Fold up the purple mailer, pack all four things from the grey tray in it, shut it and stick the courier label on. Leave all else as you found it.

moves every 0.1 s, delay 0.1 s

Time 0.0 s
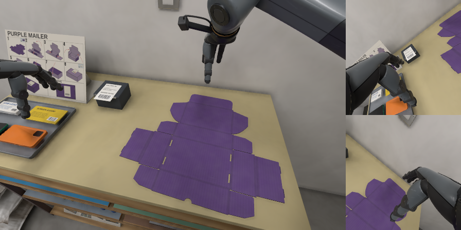C544 R524564370500600501514499599096t517487622i529606624m506607625r482607621e592535293 L408572341500600501485501401096t517513622i529394623m506393625r482393621e380585255

hold
R500497500 L500497500
R500490500e500491500 L500490500e500491500
R500482500e500482500 L500482500e500482500
R500477499e500478500 L500476499e500478501
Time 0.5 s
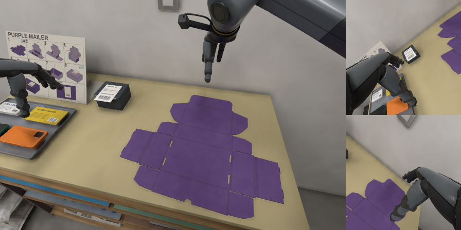C544 R524563370500600501514499599096t517487622i529606624m506607625r482607621e592536293 L408571341500600501485501401096t517513622i529394623m506393625r482393621e380586256

R501475499e500477500 L500474499e499477502
R500476500e500478500 L500477500e499478501
R500480500e500480500 L500481500e500480499
R500485500e501482500 L500485500e501482497
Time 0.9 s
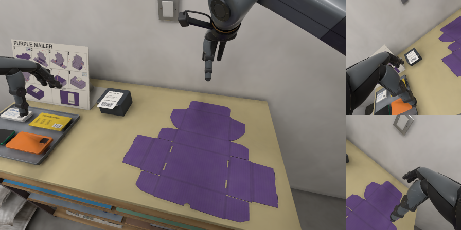C544 R524562370500600501514499599096t517487622i529606624m506607625r482607621e591535293 L408570341500600501485501401096t517513622i529394623m506393625r482393621e380585257

R500492500e501488500 L500492500e501489496
hold
hold
hold
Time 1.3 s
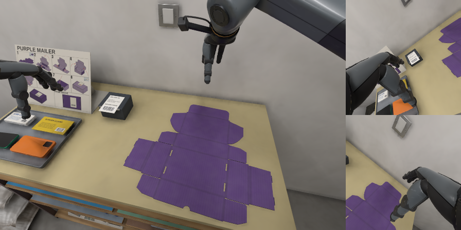C544 R524564370500600501514499599096t517487622i529606623m506607625r482607621e592535293 L408572341500600501485501401096t517513622i529394623m506393625r482393621e380585255

R500499500
hold
B495500499
B485500498
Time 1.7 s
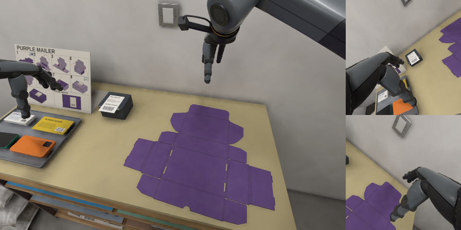C544 R524564369500600501514499599096t517487622i529606623m506607625r482607621e592535293 L408572341500600500485500401096t517513622i529394623m506393625r482393621e380585255

B471500496
B459500494
B449500492
B443501492
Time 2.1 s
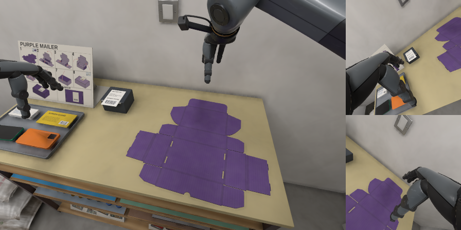C545 R524564369500600500514500599096t517487622i529606623m506607625r482607621e592535295 L408572341500600500485500401096t517513622i529394623m506393625r482393621e380585257

B439501491
B440501492
B443500494
B450500495
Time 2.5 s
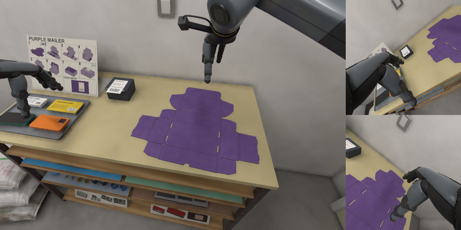C544 R524564370500600501514499599096t517487622i529606623m506607625r482607621e592535297 L408572341500600501485501401096t517513622i529394623m506393625r482393621e380585258

B459500495
B472500495
B485500497
hold
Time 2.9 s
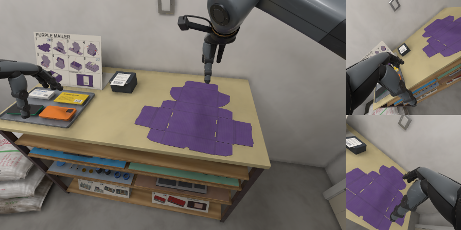C544 R524563370500600501514499599096t517487622i529606623m506607625r482607621e592535296 L408571342500600501485501401096t517513622i529394623m506393625r482393621e381585258

hold
hold
hold
L500498497
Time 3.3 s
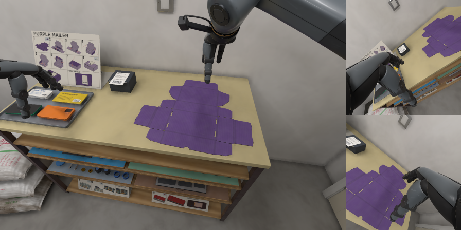C544 R524564369500600500514500599096t517487622i529606623m506607625r482607621e592535292 L408572341500600500485500401096t517513622i529394623m506393625r482393621e380585255

hold
hold
hold
hold
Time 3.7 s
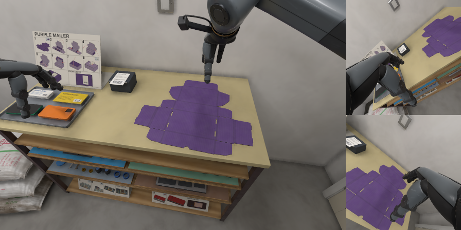C544 R524564370500600501514499599096t517487622i529606623m506607625r482607621e592535293 L408572341500600501485501401096t517513622i529394623m506393625r482393621e380585255

hold
R499500499
R496501500500500503500
R490503500500500507500
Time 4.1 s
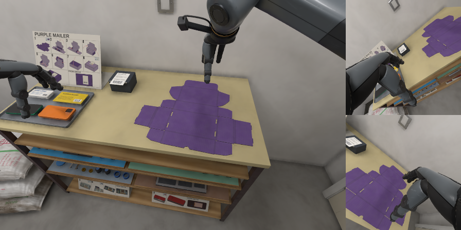C544 R523564370500600501514499599096t517487622i529606623m506607625r482607621e592535293 L408572341500600501485501401096t517513622i529394623m506393625r482393621e380585256

R483506500499500511500
R475507499499500516500e499508502
R468507498498500522500e501510501
R462504497497501526500e500515502
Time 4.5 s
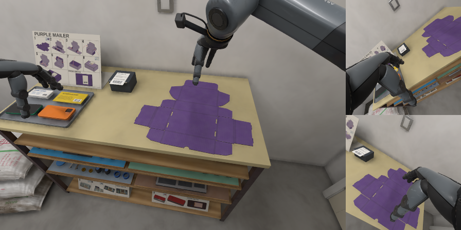C544 R514566369480598499514504599096t517487622i529606623m506607625r482607621e592538294 L408571341500600501485501401096t517513622i529394623m506393625r482393621e380585255

R458501496495502531500e500519502
R456496495493504536500e502523500
R456489495491507541500e503524499
R460481497488509545500e500526500
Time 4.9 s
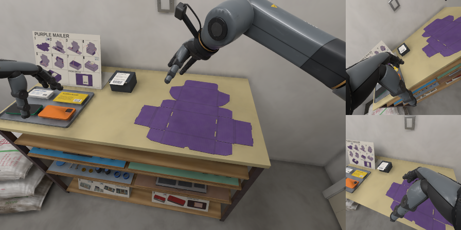C544 R493565367435576493512520597096t517487622i529606623m506607625r482607621e592546295 L408572341500600501485501401096t517513622i529394623m506393625r482393621e380585255

R466473500484510549500e502529497
R476467505481512552500e500531497
R490462513477515554500e500532495
R507459521473516558500e499536493
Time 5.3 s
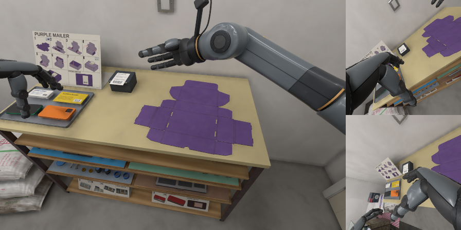C544 R479550368401510496501551586096t517487622i529606623m506607625r482607621e592557294 L408572341500600501485501401096t517513622i529394623m506393625r482393621e380585255

R526456531469517563500e497537492
R549458543465518567500e494536492
R570471552462518568500e491536491
R585493557460517569500
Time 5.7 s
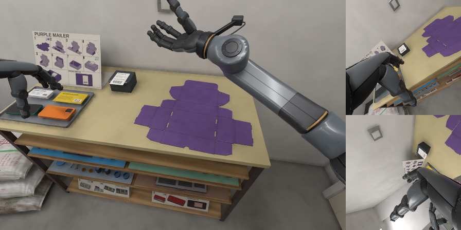C544 R495529385436432536458570558096t517487622i529606623m506607625r482607621e590572291 L408572341500600501485501401096t517513622i529394623m506393625r482393621e380585256

R594517556460517568500e489531490
R597543551460517567500
R593568542460516566500
R586587529462517568500
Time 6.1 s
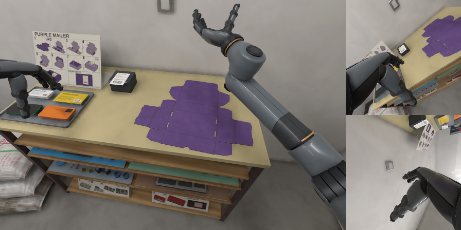C544 R538541410521449584414530540096t517487622i529606623m506607625r482607621e586585287 L408572341500600501485501401096t517513622i529394623m506393625r482393621e380585255

R575596515464517567500e488526487
R561595503469517564500e493520487
R548586494475518558500e494517488
R537579489478518552500e495515489
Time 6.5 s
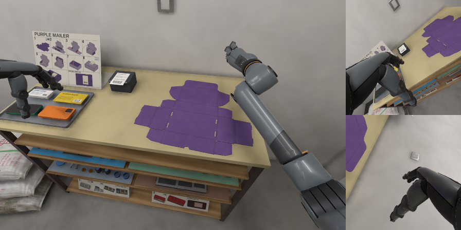C544 R570585416551536578426471561096t517487622i529606623m506607625r482607621e582596281 L408572341500600501485501401096t517513622i529394623m506393625r482393621e380585255

R527570485481517547500e495512490
R519561483484516541500e496511490
R514553483486515535500e496509492
R509543484488513529500e497508493
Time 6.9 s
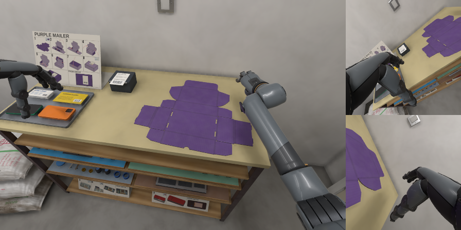C544 R580616409525582551472456585096t517487622i529606623m506607625r482607621e580602277 L408572341500600501485501401096t517513622i529394623m506393625r482393621e380585255

R506534486490511523500e498506495
R504525489492509517500e498504496
R502515493495506511500
R501507496498503506500
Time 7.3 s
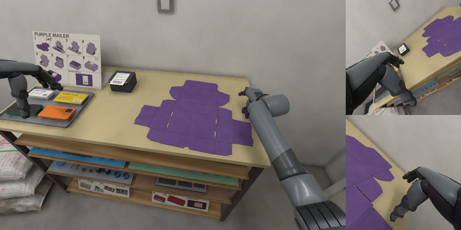C544 R582630403503593536500464593096t517487622i529606623m506607625r482607621e579604274 L408572341500600501485501401096t517513622i529394623m506393625r482393621e380585255

hold
R500500500
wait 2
Rt500504501i500496501m500496500r500496500 L508506510502501499500
Rt500509502i499491501m500490500r501490500 L516512521504502499500
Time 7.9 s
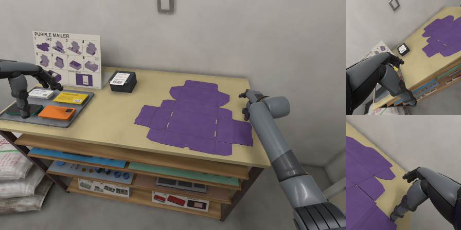C544 R582632402501593536503464593096t517487622i529606623m506607625r482607621e578605273 L408572341500600501485501401096t517513622i529394623m506393625r482393621e380585255

Rt500510501i499489501m500488500r501488500 L522517529505503499500
Rt500512501i499488500m500488500r501489500 L526520534505503498500
Rt500512500i499488500m500488500r501488500 L528522537506503498500
Rt500511500i499489500m500488500r501488500 L529523538507503498500
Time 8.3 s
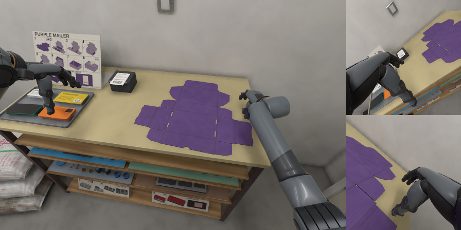C544 R582632402501593536503464593076t517500624i528592625m506593625r483593621e578605273 L418580356503600508481508402096t517513622i529394623m506393625r482393621e382586262

Rt500511500i499488500m500488500r501488500 L529522537507503498500
Rt500511500i499488500m500488500r501488500 L529522537508504498500
Rt500510500i499488500m500488500r501488500 L529523538508504497500
Rt500509500i499488500m500488500r501488500 L529523538507503497500
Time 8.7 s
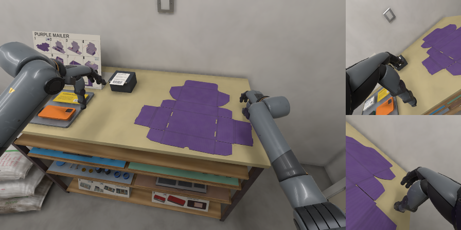C544 R582632402501593536503464593051t517512624i526579625m506580625r484580621e578605274 L429589371505599516477517404096t517513622i529394623m506393625r482393621e385588268

Rt500509500i499494500m500489500r501493500 L530523538507503498500
Rt500510500i499494500m500495500r500495500 L530522538507504498500
Rt500502499i500497499r500496500 L529522538507504498500
Rt501512497i499490498m500495499 L529523538508503497500
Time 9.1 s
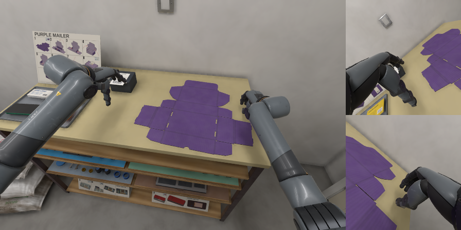C544 R582632402501593536503464593028t517523624i525568625m506567625r486568621e578605273 L442599388509596525472527408096t517513622i529394623m506393625r482393621e394592278

Rt500503500i500499500m500498500 L530523538508503497500
Rt500509498i500496499m500497499 L529523538507504498500
Rt499497501i500503501m500501500 L529523538507504498500
Rt499498501 L530523538507503498500
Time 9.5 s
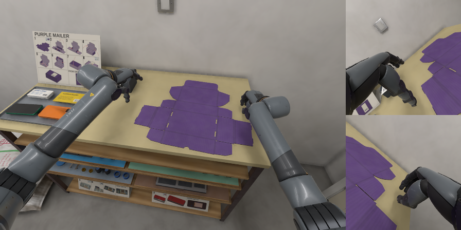C544 R582632402501593536503464593015t517532622i525562624m506564624r486565621e578605273 L456610408515593535468538413096t517513622i529394623m506393625r482393621e409597291

Ri500503501 L530522538507503498500
L529522538507503498500
L526521535507503498500
R500500500499499499500 L524519531506503498500
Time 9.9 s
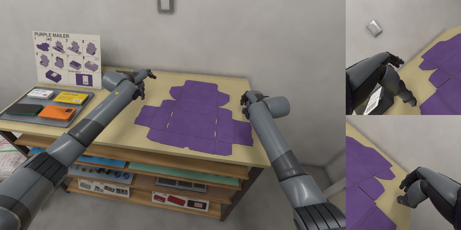C544 R582632402501593536503464593020t517528624i525565625m506565624r486565621e578605273 L467619423519589542465546418096t517513622i529394623m506393625r482393621e421596299

L520515526505502498500
R500499500500500500500 L514511519504501499500
L507506510
hold
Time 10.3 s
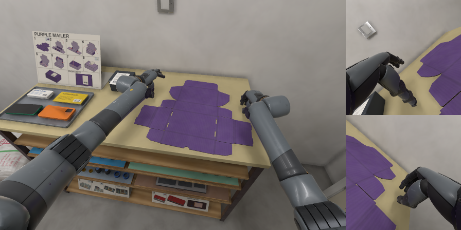C544 R582632402501594535502465594020t517528624i525565625m506565624r486565621e578605274 L475625434522585547464552423096t517513622i529394623m506393625r482393621e433590307

hold
hold
R500510498 L498510499
R500521497 L496520497
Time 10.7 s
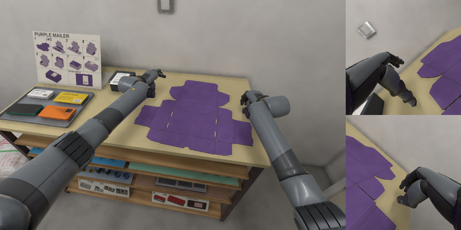C544 R582632402501594535502465594020t517528624i525565625m506565624r486565621e578605274 L476626435522585548464553423096t517513622i529394623m506393625r482393621e435589308

R499523497 L496522497
R499518498 L497519498
R499514498 L499514499
R500510498 L500510499
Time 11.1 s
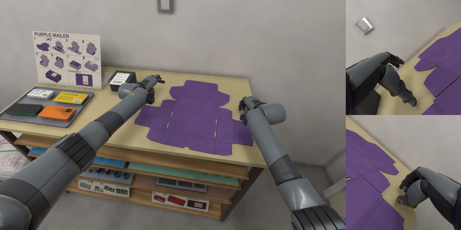C544 R582640401501594535502465594020t517528624i525565625m506565624r486565621e577606272 L474634434522585548464553423096t517513622i529394623m506393625r482393621e436590308

R500509499
hold
Rt501496501 L500505502
Rt501495501 Lt502502499
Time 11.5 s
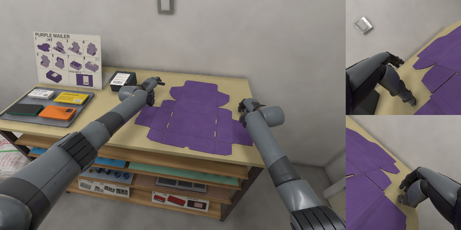C544 R581642401501593536502464593017t516532623i525565625m506565624r486565621e577607273 L474636435522585548464553423096t516511622i529394623m506393625r482393621e436590309

Lt502503499
R500507501t501494501 L500505501
R500504498 L500503498
R499500495t501493502 L499500495500500499500
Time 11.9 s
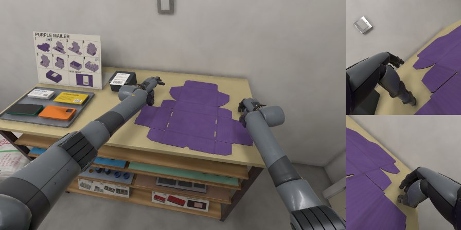C544 R581641401501593535502465593017t516531623i525565625m506565624r486565621e577607273 L474636435522585548464553423096t516512622i529394623m506393625r482393621e436589309

R498499491t501492502 L497499489t502503499
R497500488500499500500t501492502 L496499484501499499500
R497501484500498500500 L494500477501498500500
R496501480500498500500t500494501 L493500471500498500500t500501500
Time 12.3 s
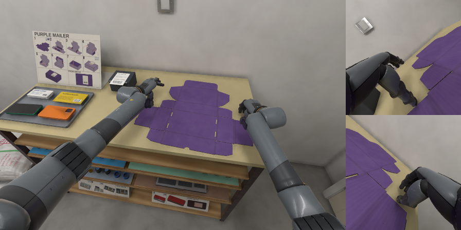C544 R581641397501594535501465594020t518529624i525565625m506565624r486565621e578609268 L473636429522585548464553423096t518513622i529394623m506393625r482393621e432596303

R495502476500498500500 L492500467500497500500
R494502473499497500500 L491500466501497500500t499500500
R494502472499497500500t499496500 L491499466500497499500
R494502472500497500500 L491499466500497499500t499499500
